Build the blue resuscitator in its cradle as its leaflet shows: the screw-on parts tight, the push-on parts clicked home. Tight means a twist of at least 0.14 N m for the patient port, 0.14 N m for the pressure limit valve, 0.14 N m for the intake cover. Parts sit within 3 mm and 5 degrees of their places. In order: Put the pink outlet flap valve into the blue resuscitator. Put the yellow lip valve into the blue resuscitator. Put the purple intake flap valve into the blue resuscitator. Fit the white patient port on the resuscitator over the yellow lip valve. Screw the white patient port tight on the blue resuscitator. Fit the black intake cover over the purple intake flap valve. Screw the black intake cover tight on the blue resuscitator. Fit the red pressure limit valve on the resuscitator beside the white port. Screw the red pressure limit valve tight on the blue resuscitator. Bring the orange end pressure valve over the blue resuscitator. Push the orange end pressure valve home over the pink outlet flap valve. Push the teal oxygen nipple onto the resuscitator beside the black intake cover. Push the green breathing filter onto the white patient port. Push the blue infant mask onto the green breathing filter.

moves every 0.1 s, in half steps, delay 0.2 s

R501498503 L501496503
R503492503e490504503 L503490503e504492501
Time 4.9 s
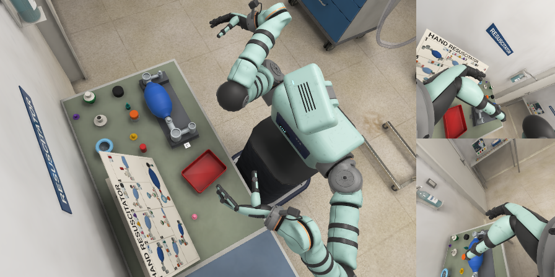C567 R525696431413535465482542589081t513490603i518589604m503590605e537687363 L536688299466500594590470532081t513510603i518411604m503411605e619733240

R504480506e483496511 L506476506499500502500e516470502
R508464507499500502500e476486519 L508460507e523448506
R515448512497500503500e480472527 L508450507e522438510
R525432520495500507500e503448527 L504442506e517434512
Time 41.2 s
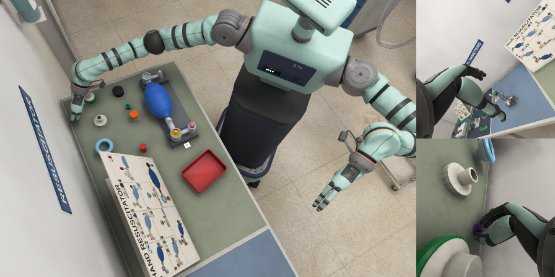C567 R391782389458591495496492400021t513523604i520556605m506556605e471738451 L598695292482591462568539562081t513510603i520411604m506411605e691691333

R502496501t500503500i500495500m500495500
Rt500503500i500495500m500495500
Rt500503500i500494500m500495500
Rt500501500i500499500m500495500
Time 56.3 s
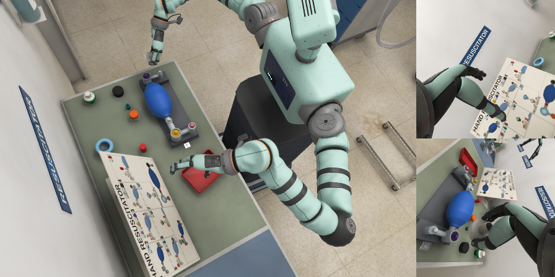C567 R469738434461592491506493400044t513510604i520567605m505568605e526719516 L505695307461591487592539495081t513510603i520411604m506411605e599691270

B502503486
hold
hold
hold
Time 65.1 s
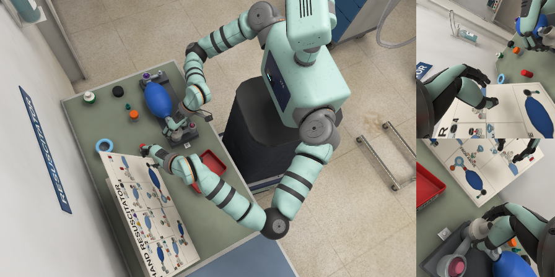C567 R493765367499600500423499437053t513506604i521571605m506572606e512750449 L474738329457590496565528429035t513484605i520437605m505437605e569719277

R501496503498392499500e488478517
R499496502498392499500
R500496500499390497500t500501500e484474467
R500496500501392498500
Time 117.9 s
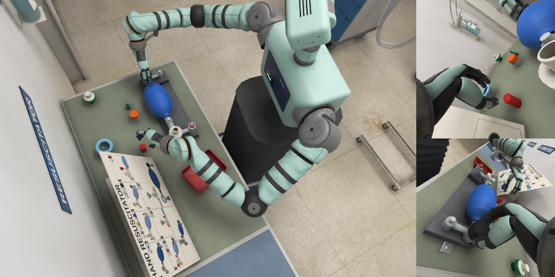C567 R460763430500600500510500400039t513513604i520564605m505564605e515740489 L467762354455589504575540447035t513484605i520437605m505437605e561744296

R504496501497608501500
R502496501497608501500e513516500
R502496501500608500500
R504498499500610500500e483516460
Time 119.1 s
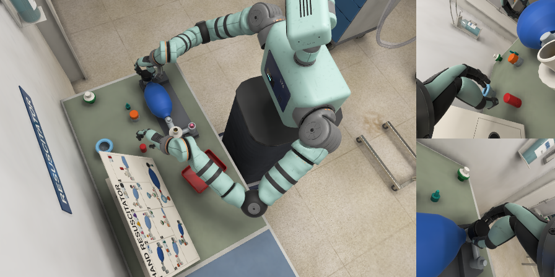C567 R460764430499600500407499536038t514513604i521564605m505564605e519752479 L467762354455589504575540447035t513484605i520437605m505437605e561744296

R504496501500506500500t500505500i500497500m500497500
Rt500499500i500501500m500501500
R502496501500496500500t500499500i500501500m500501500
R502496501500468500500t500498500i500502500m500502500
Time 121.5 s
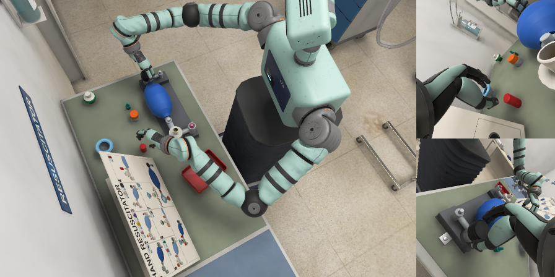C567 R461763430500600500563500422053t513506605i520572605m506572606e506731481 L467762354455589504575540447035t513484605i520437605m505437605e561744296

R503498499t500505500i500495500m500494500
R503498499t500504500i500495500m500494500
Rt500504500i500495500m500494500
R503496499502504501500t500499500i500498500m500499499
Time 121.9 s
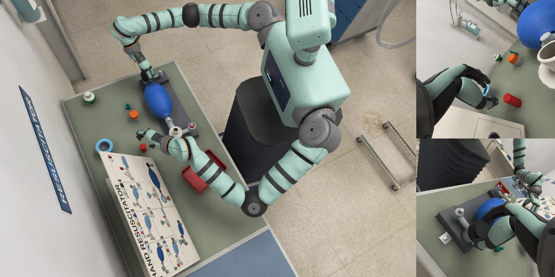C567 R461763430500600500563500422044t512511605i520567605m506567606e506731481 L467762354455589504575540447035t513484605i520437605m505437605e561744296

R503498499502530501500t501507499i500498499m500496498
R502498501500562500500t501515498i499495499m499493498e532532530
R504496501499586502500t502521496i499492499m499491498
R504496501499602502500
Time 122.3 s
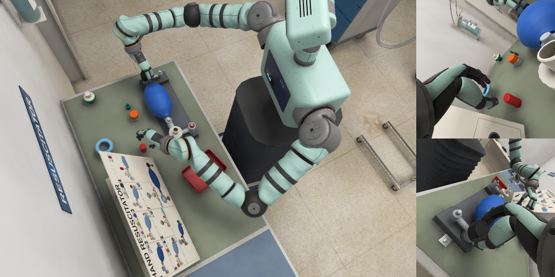C567 R461764430500600501549501413041t512511605i520564605m506564605e507733483 L467762354455589505575540447035t513484605i520437605m505437605e561744296

R502496501499608502500t502520496i499491499m500489497e553534549
R502496501499608502500m500488497
R503496499499608502500i499490498e536520530
R503498499499608502500
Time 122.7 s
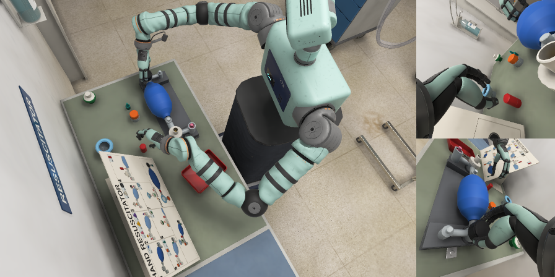C567 R461764430500600501475501403038t513513604i520564605m505565605e518740494 L467762354455589504575540447035t513484605i520437605m505437605e561744296

R503496499499608502500e507512498
R504496501499608502500
R504496501500608500500e479516457
R504498499500606500500
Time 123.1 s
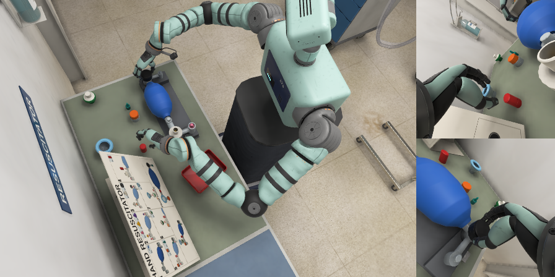C567 R461764430500600501412500452038t513513604i520564605m505565605e523743498 L467762354455589504575540447035t513484605i520437605m505437605e561744296

R503496499501594503500
R503496499504576501500
R504496499502544501500
hold
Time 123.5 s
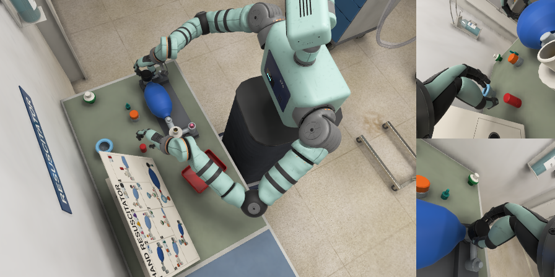C567 R460764430499600500403500524038t513514604i520564605m505565605e519747487 L467762354455589504575540447035t513484605i520437605m505437605e561744296

R504496501502502501500t499516497i499491499m500490497
Rt500518497m500489497
Rt500514498i499492499m500491498
R503496499501502498500t500505500i500497500m500497500
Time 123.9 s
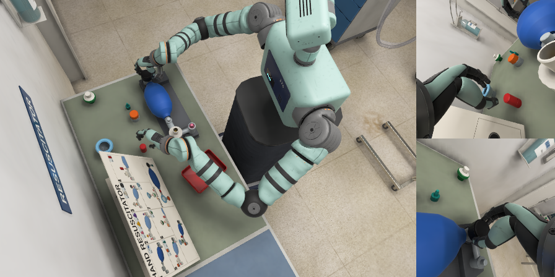C567 R460764430499600500407499536038t513513604i520564605m505565605e517749481 L467762354455589504575540447035t513484605i520437605m505437605e561744296

R503496499501504498500t500499500i500501500m500501500
R504496501t500499500m500501500
R504496501502494501500t500499500i500502500m500502500
R504496501500464500500t500498500i500502500m500502500
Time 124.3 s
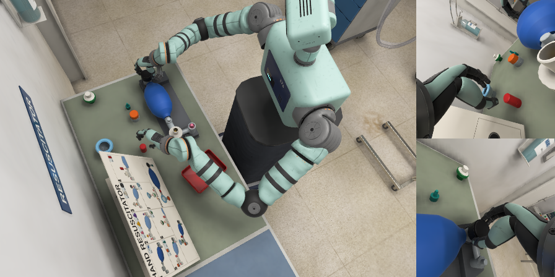C567 R460764430500600500408500538041t513512605i520565605m506566606e517750480 L467762354455589504575540447035t513484605i520437605m505437605e561744296

R504496501500432500500t500494500i500506500m500506500
R502496501498408499500
R502496501499394497500t500496500
R502494501498390499500t500499500m500501499e522484544
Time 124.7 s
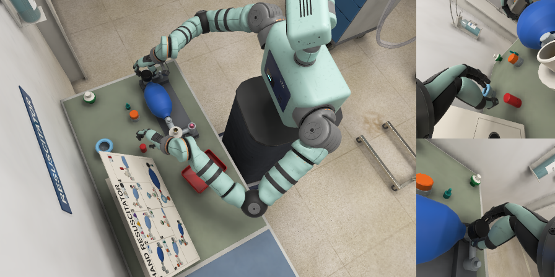C567 R461764430500600501400500504049t513509605i520569605m506570606e519747488 L467762354455589505575540447035t513484605i520437605m505437605e561744296

R500494500498390499500
R500494500498392499500
R500494500498392499500e481490487
R503494499498392499500
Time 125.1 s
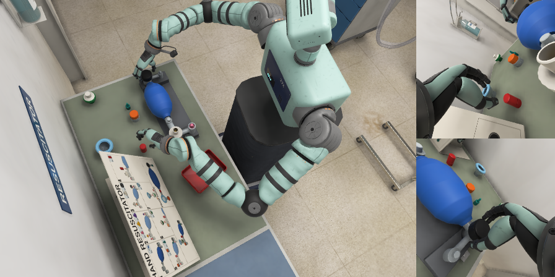C567 R461764430501600501437502423053t513506605i520572605m506572605e522741499 L467762354455589504575540447035t513484605i520437605m505437605e561744296

R503496497498392499500
R503496499500390500500e446474444
R503494499500392500500
R503494499498402499500
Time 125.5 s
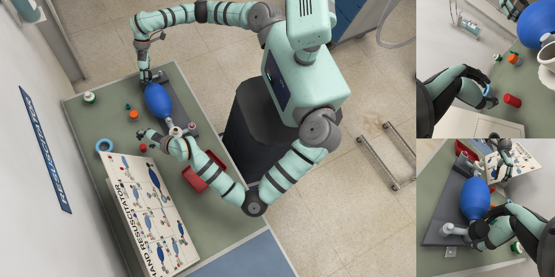C567 R461764430501600501503501400053t513506605i520572605m506572605e517738494 L467762354455589504575540447035t513484605i520437605m505437605e561744296

R503494499500418500500
R503496499500450500500
hold
R504496499502498501500
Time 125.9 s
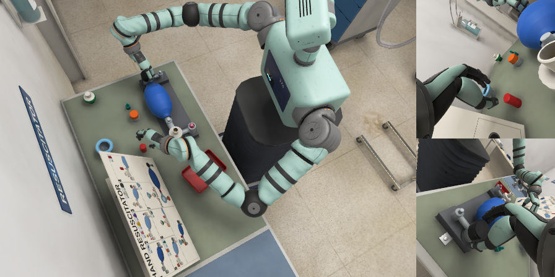C567 R460763430500600500566500425053t513506605i520572605m506572605e506731482 L467762354455589504575540447035t513484605i520437605m505437605e561744296

hold
Rt500503500i500497500m500497500
R503498499t500505500i500495500m500495500
R503500499
Rt500504500i500495500m500495500
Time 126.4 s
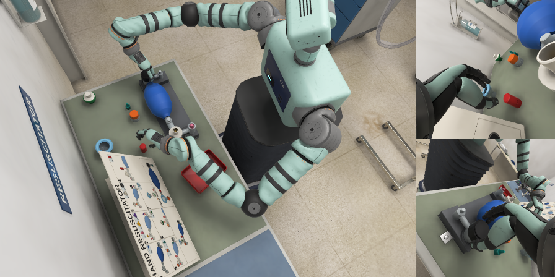C567 R461763430500600501568500427052t513507605i520572605m506572605e505729480 L467762354455589504575540447035t513484605i520437605m505437605e561744296

Rt500504500i500495500m500495500
Rt499504500i500495500m500495500
R503496499500506500500t499500500i500499500m499500500
R503498499500536500500t500510499i499496499m500496499
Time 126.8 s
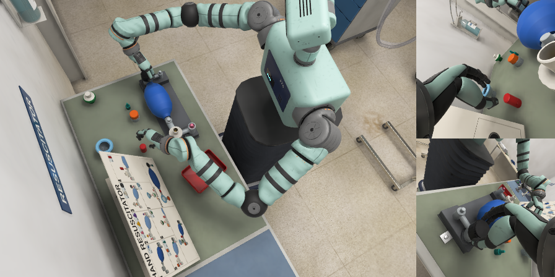C567 R461764430500600501568500427042t513511605i520566605m505566605e505730480 L467762354455589504575540447035t513484605i520437605m505437605e561744296

R502498501500568500500t502521496i499491498m500491497e531534537
R504496501499590502500t503528492i498487497m500487496
R504496501499602502500t503527493
R502496501499606502500t503528492i498485497m499485496e552532550
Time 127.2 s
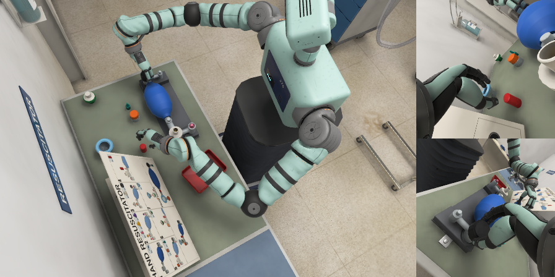C567 R461764430501600501538501408039t512513605i520564605m505565605e511736488 L467762354455589504575540447035t513484605i520437605m505437605e561744296

R503496499499608502500t503527493
R503496499499610502500e539516533
R503496499499608502500
R502496501499608502500e510510501
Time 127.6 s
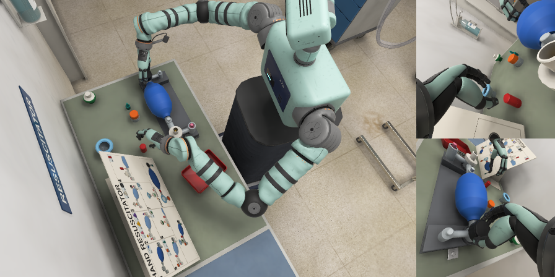C567 R461764430500600501469501405038t512514604i520564605m505565605e520740497 L467762354455589504575540447035t513484605i520437605m505437605e561744296

R504498501499606502500
R504496501499598502500
R502496501499584502500
R502496501501550503500
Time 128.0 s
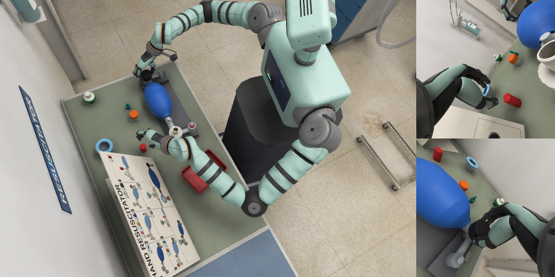C567 R461764430500600500410500457038t512514604i520564605m505565605e523742498 L467762354455589504575540447035t513484605i520437605m505437605e561744296

R503496503502518501500t508527493
hold
R502496505t512527493m499483495
R504496501500500500500
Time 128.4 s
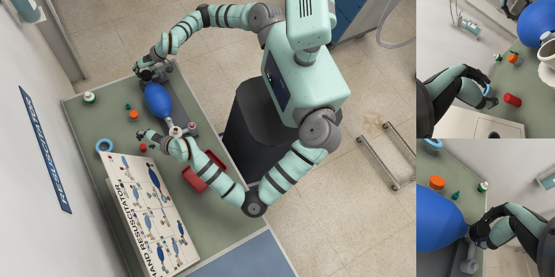C567 R461764429499600500400499495037t507515604i521563605m506566605e520743493 L467762354455589504575540447035t513484605i520437605m505437605e561744296

Rt513527493
hold
Rt514527492
R503496499500500500500
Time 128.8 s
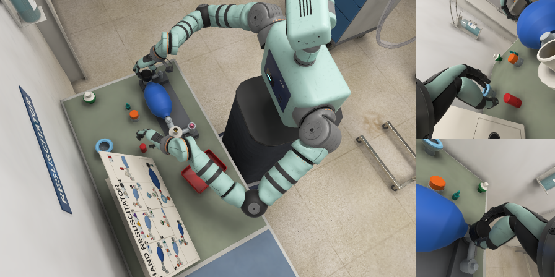C567 R461764429499600499400499494037t507514604i521563605m506566605e520743493 L467762354455589504575540447035t513484605i520437605m505437605e561744296

hold
Rt514528492
hold
Rt513527493i497487497m498484495
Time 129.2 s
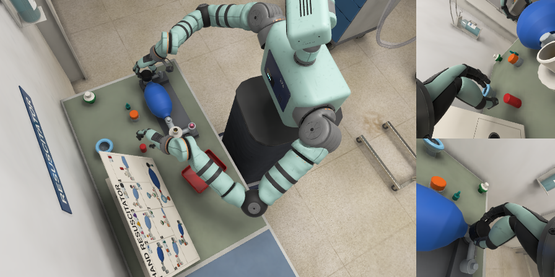C567 R461764429499600499400499493037t511514604i521562605m506566605e520743493 L467762354455589504575540447035t513484605i520437605m505437605e561744296

Rt506513498i498494499m499492498
Rt499500500i500501500m501500500
Rt499499500m501501500
Rt499499500i500502500m500502500
Rt500498500i500502500m500502500
Rt500497500i500503500m500503500
Rt502492500i499508500m499507500
Rt502494500i499507500m499505500
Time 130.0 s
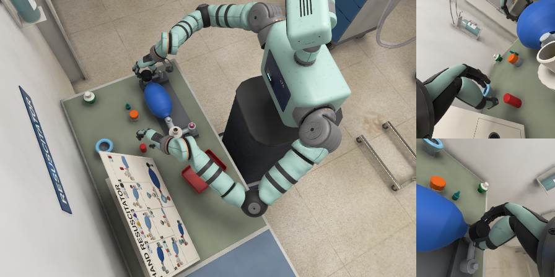C567 R461764429499600499400499494043t509511604i521566605m507569606e520743493 L467762354455589504575540447035t513484605i520437605m505437605e561744296

Rt503497500i499504500m499502500
Rm500499500
hold
hold
R502498505502502501500t500504500i500497500m500497499
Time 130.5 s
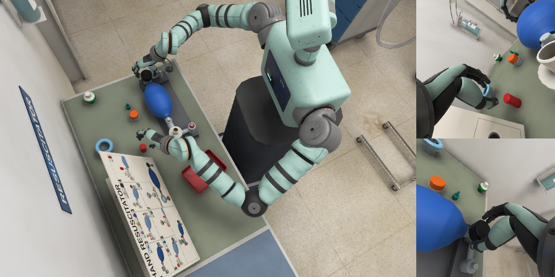C567 R461764429499600499400499494054t512506604i520572605m506573606e520743493 L467762354455589504575540447035t513484605i520437605m505437605e561744296

R500498511503504499500t500505500i500495500m500495499
R501498509t500505500m500495500
Rt500505500i500495500m500495500
Rt500504500i500495500m500495500
R503496499t500504500i500495500m500495500
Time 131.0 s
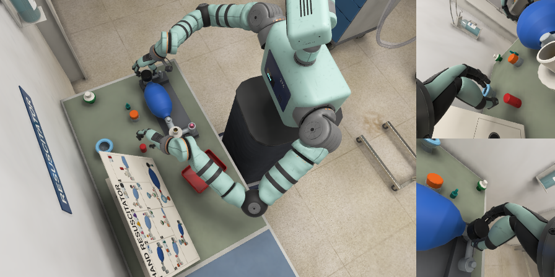C567 R461764431499600500400499496046t512510604i520568605m506569605e520743494 L467762354455589504575540447035t513484605i520437605m505437605e561744296

Rt500499500i499500500m500495500
R503496499500506500500t501504500i499498500m500498500
R504496499500534500500t501515498i499492499m499494498
R504496499502560501500t502526494i499487497m499490496
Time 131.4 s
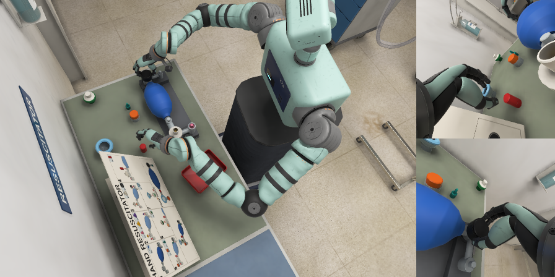C567 R460764431499600500400499497041t512512605i520566606m506564606e520743494 L467762354455589504575540447035t513484605i520437605m505437605e561744296

R503496497501544503500t503527493i499485497m499488496
R501496498501516503500t506527493i498484497m499486496
R502494501t510527493
Rm500486496
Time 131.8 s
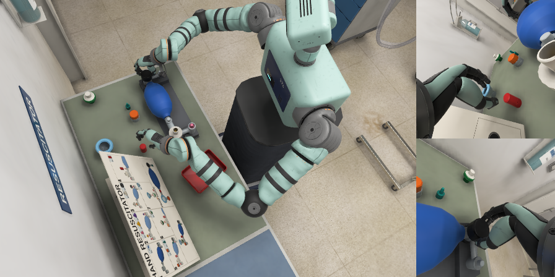C567 R461764431499600501403499526036t507515604i521564605m505564605e517745487 L467762354455589504575540447035t513484605i520437605m505437605e561744296

Rt511527492
Rt508521495i497488498m500490497
Rt503507499i499496499m500497499
Rt499499500i500501500m499500500
Rt500499500m500501500
Rt500499500i500502500m500502500
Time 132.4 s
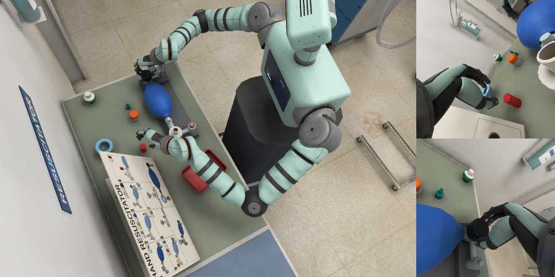C567 R460764431499600501404499526038t507514604i522565605m505563605e517745487 L467762354455589504575540447035t513484605i520437605m505437605e561744296

Rt500498500i500502500m500502500
Rt501494500i499506500m500506500
Rt504492500i499507500m500508500
Rt505495500i498504500m501506500
hold
Rt503500500
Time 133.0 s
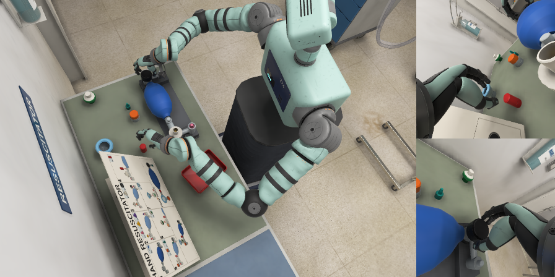C567 R460764431499600501404499527052t509507604i522572606m505571605e517745487 L467762354455589504575540447035t513484605i520437605m505437605e561744296

hold
Rt501501500
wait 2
R503488499500502500500t500498500i500502500m500502500
R503478499500504500500
R502470501500504500500
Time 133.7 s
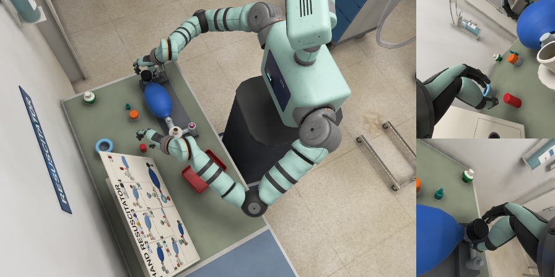C567 R461764431499600501404499527053t512507604i520572605m505572605e517745487 L467762354455589504575540447035t513484605i520437605m505437605e561744296

R502466501500500500500
R501470496499490504500
R498476493498478506500
R493478489499466510500
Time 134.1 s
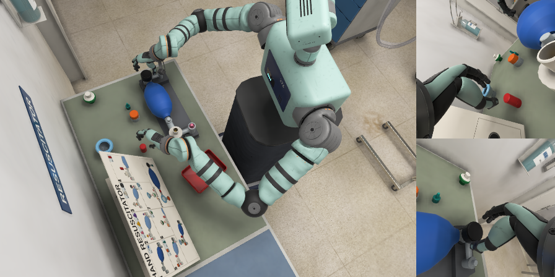C567 R460758431499600501404498527056t512505604i520574605m505574605e515743486 L467762354455589504575540447035t513484605i520437605m505437605e561744296

R491480484497456514500
R492482482499450515500
R490484481500448517500
R490488481500448517500
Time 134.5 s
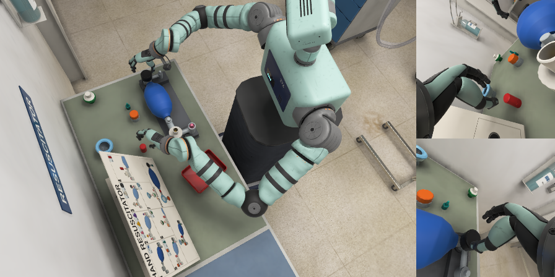C567 R458754428491600498400491500057t512505604i520574605m505574605e516742490 L467762354455589504575540447035t513484605i520437605m505437605e561744296

R490490481502448518500
R490492481504448518500
R490492481506448519500
R492494480507450517500
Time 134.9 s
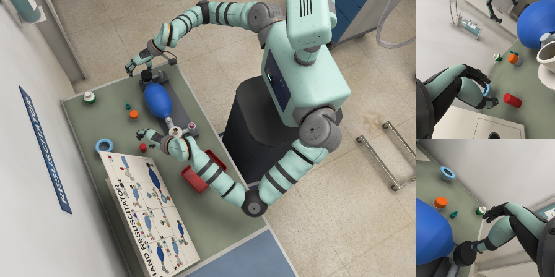C567 R455752423480598494410479461057t512505604i520574605m505574605e519741495 L467762354455589504575540447035t513484605i520437605m505437605e561744296

R491496478508450518500
R491498478510452520500
R490498480510454520500
R490498480509458516500
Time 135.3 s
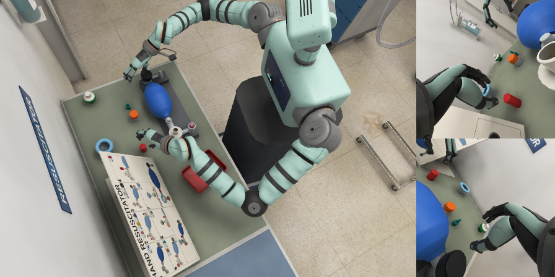C567 R452752419469595490435472429057t512505604i520574605m505574605e520738498 L467762354455589504575540447035t513484605i520437605m505437605e561744296

R492498480510466514500e486498485
R493498483508472513500
R495498485507478511500
R499498491504488506500
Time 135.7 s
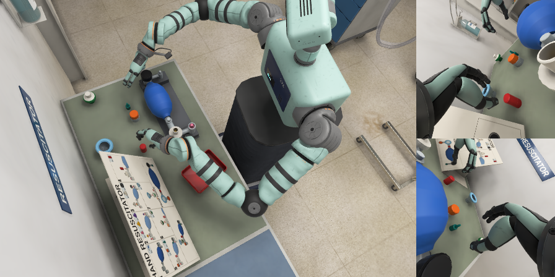C567 R449752414461591487462471412057t512505604i520574605m505574605e518737497 L467762354455589504575540447035t513484605i520437605m505437605e561744296

hold
hold
hold
L493508502498500487500
L484520503497500473500
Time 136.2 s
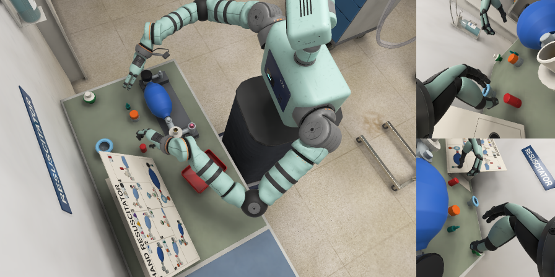C567 R449752413459590485470472409057t512505604i520574605m505574605e517736495 L467762354455589504575540447035t513484605i520437605m505437605e561744296

L482524504496500464500
L482524502497500461500
L485522501496500463500
L489522500497500467500
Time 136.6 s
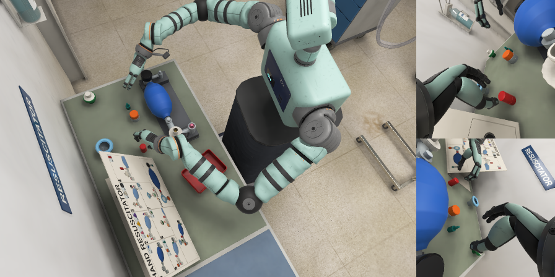C567 R449752413459590486470472409057t512505604i520574605m505574605e517736495 L464766355472596503581525447035t513484605i520437605m505437605e554738298

L496524501498498476500
L499528502497498484500
L500528500498500493500
L503522499
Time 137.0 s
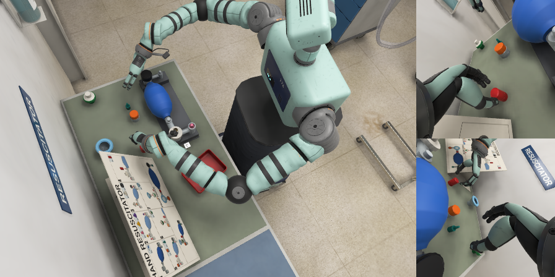C567 R449752413459590486470472409057t512505604i520574605m505574605e517736495 L462772355496600501585504447035t513484605i520437605m505437605e546732305

L504512499500500500500
hold
hold
L503496499
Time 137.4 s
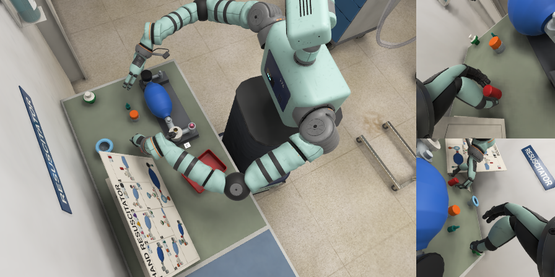C567 R449752413459590486470472409057t512505604i520574605m505574605e517736496 L462778355500600500585500447035t513484605i520437605m505437605e546734307

Lt500497500i500503500m500503500
L503498499500502500500t500495500i500505500m500505500
L505498498500504500500t500495500i500505500m500505500
Lt500495500i500505500m500505500
Lt500495500i500505500m500505500
Li500505500m500505500
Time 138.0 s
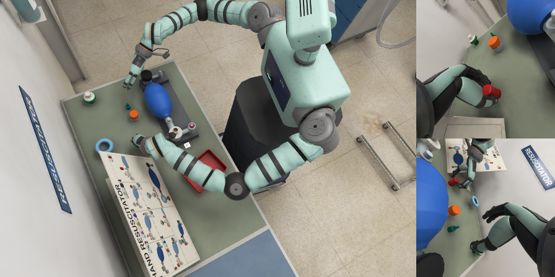C567 R449752413459590485470472409057t512505604i520574605m505574605e517736496 L462778355500600500584500445027t513480605i520441605m505441605e546734307

Lt500498500i500506500m500505500
Lt500496499i500502499m500501499
L502494501t501489497i499504498m500503498
L503482499t501483495i499506498m500505497
